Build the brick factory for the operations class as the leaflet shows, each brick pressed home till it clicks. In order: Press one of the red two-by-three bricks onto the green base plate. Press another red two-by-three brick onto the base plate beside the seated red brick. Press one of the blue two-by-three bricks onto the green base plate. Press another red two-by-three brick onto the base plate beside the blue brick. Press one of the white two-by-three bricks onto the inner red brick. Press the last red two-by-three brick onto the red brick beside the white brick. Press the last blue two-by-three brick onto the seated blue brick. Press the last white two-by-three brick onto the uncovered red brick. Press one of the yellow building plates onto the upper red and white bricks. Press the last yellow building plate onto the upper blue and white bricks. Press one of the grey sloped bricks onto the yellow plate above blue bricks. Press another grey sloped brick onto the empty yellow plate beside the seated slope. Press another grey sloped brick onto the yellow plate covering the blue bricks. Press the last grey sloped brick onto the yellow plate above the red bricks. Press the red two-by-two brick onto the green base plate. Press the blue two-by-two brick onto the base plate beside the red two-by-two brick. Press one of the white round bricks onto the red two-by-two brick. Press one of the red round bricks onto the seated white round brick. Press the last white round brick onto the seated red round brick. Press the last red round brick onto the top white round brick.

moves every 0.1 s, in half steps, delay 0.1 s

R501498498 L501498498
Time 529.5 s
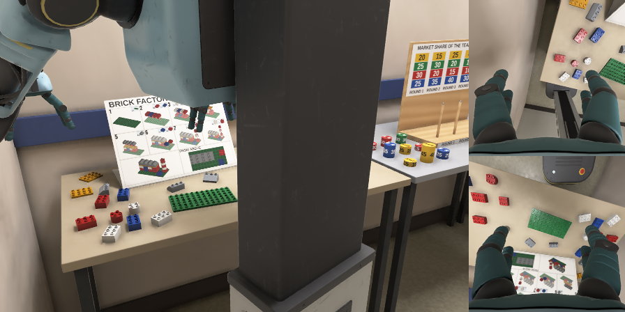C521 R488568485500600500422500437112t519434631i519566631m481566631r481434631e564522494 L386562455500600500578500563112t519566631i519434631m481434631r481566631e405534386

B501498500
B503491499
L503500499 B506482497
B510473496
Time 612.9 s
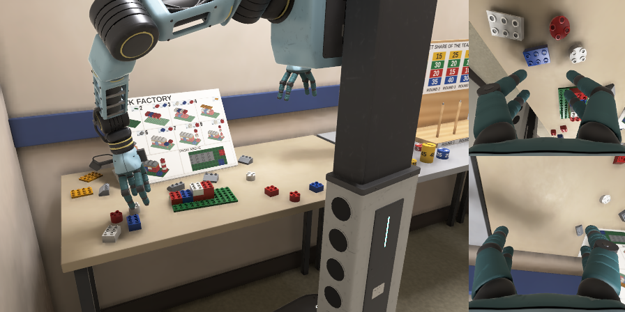C521 R556568575500600500416500445112t519434631i519566631m481566631r481434631e632522576 L437613465519598504479500598058t518537631i519462631m481463631r481537631e455506415

L499534478500474500500
L501520492500488500500
hold
L503502499
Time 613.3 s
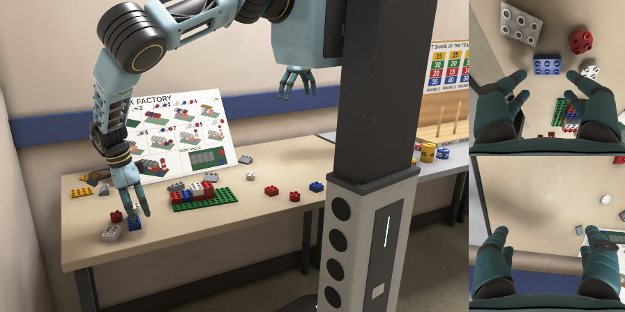C521 R556568575500600500416500445112t519434631i519566631m481566631r481434631e632522576 L436619461519598508464500593058t518537631i519462631m481463631r481537631e458511413

hold
hold
L504508501499500502500
L506518502
L506526502
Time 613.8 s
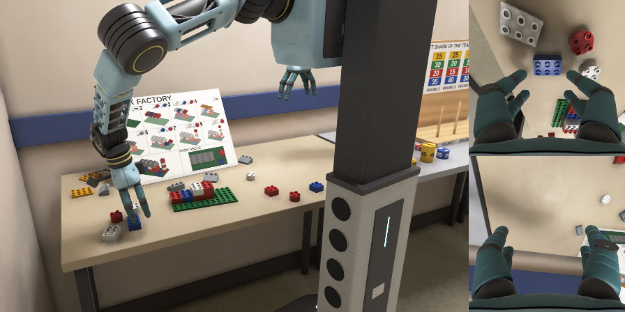C521 R556568575500600500416500445112t519434631i519566631m481566631r481434631e632522576 L437620461519598507464500593058t518537631i519462631m481463631r481537631e459512413

L504528501
L504524501
L502516501
hold
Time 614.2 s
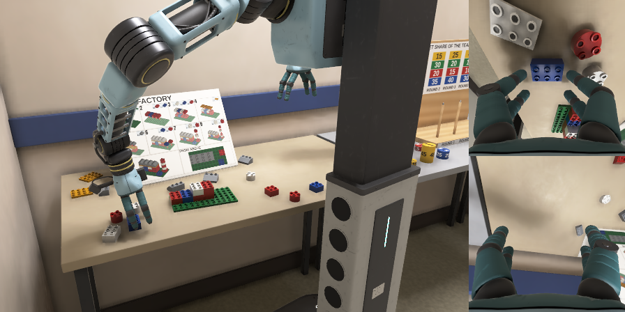C521 R556568575500600500416500445112t519434631i519566631m481566631r481434631e632522576 L437625462518598507464500593058t518537631i519462631m481463631r481537631e461518414

L503502499
hold
Lt501495500i500505500m500505500r500495500
hold
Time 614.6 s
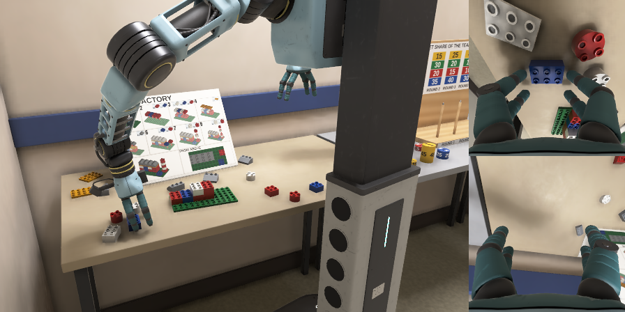C521 R556568575500600500416500445112t519434631i519566631m481566631r481434631e632522576 L437626462518598507464500593058t518537631i519463631m481463631r481537631e461519414

Lt500495500i500505500m500505500r500495500
Lt500495500i500505500m500505500r500495500
Lt500499500i500502500m500502500r500498500
Lt500495499i500507499m500507499r500493499
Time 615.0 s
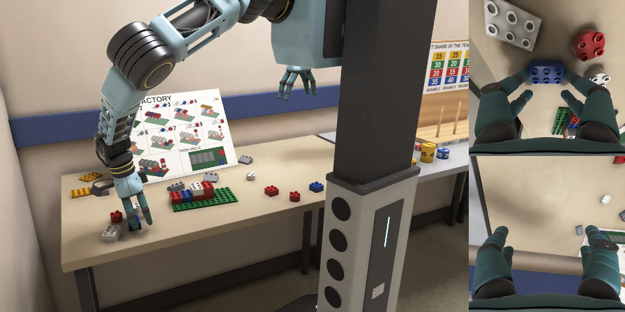C521 R556568575500600500416500445112t519434631i519566631m481566631r481434631e632522576 L437626462518598507464500593046t519530631i519468631m481469631r481531631e461519414

Li500507499m500507499r500493499
L501494498t500494499i500508499m500507499r500493499
L501490498
L501480498i500508498
